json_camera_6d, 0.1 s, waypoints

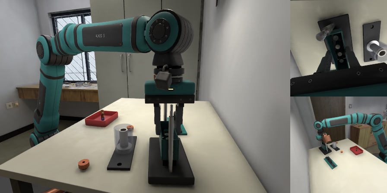R 57 82 375, 2 98 22, -100 1 4, 38. Camera 1090, -2 -98 -22
{"arm": {"position": [0.057, 0.082, 0.375], "rotation": [-0.039, 0.220, -0.975, -0.999, 0.008, 0.042], "gripper": 0.038}}

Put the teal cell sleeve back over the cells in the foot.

{"arm": {"position": [0.057, 0.094, 0.378], "rotation": [-0.047, 0.219, -0.975, -0.999, 0.007, 0.050], "gripper": 0.034}}
